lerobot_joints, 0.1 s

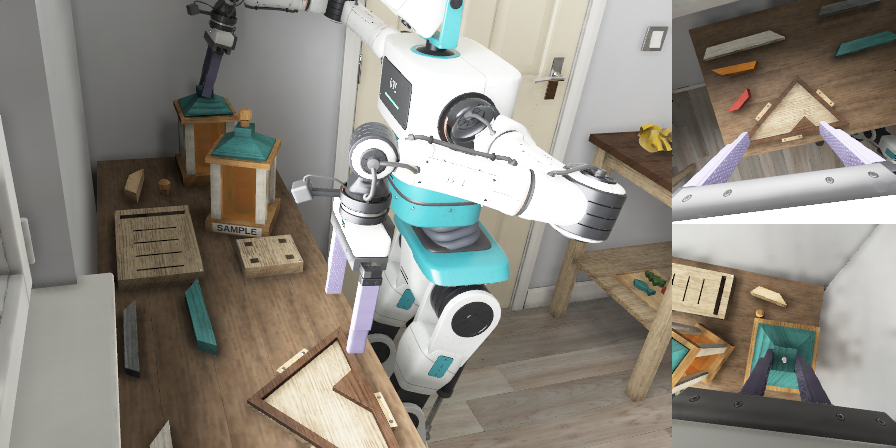R joints 129 70 -123 86 -79 79 5, 517 -470 249, 27 4 -96, 14 -99 0, 39. L joints 49 97 -36 108 98 -98 15, 344 499 235, 6 0 -100, 2 -100 0, 128. Torso joints 378. Base. Camera 553 1229 816, -21 -84 -49, -98 20 8
{"right_j1.pos": 128.7, "right_j2.pos": 69.7, "right_j3.pos": -123.3, "right_j4.pos": 85.8, "right_j5.pos": -79.1, "right_j6.pos": 79.0, "right_j7.pos": 4.7, "right_grip.pos": 31, "left_j1.pos": 49.4, "left_j2.pos": 97.4, "left_j3.pos": -36.4, "left_j4.pos": 108.1, "left_j5.pos": 98.0, "left_j6.pos": -97.7, "left_j7.pos": 15.1, "left_grip.pos": 100, "t1.pos": 377.8, "forward.pos": 0.0, "left.pos": 0.0, "turn_left.pos": 0.0}

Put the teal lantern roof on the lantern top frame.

{"right_j1.pos": 128.7, "right_j2.pos": 69.7, "right_j3.pos": -123.3, "right_j4.pos": 85.9, "right_j5.pos": -79.1, "right_j6.pos": 79.0, "right_j7.pos": 4.7, "right_grip.pos": 43, "left_j1.pos": 49.4, "left_j2.pos": 97.4, "left_j3.pos": -36.5, "left_j4.pos": 108.1, "left_j5.pos": 98.0, "left_j6.pos": -97.7, "left_j7.pos": 15.1, "left_grip.pos": 100, "t1.pos": 377.8, "forward.pos": 0.0, "left.pos": 0.0, "turn_left.pos": 0.0}
